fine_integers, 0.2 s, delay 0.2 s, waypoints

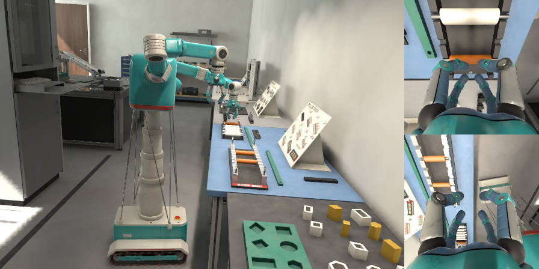R 303 -479 303, 1 -1 -100, -57 82 -1, 42, tips 0 -28 123, 28 0 123, 0 27 123, -27 0 123. L 535 211 73, 0 1 -100, -81 -58 0, 28, tips 0 24 121, 17 0 120, 0 -17 120, -17 0 120. Base. Camera 70 -1944 559, 12 95 -27, 99 -11 6
30253,-47932,30305,-9448,29887,-125,4177,0,-2776,12303,2752,0,12307,0,2740,12320,-2742,0,12306,53461,21134,7260,-27893,14314,98,2798,0,2403,12099,1709,0,11985,0,-1735,11984,-1706,0,11984,0,0,0

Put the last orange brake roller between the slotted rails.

30277,-47957,30269,-9413,29913,-98,4135,0,-2742,12298,2663,0,12272,0,2715,12328,-2720,0,12315,53459,21162,7291,-28012,14078,82,4244,0,2805,12339,2756,0,12348,0,-2783,12348,-2754,0,12348,36,-4,7
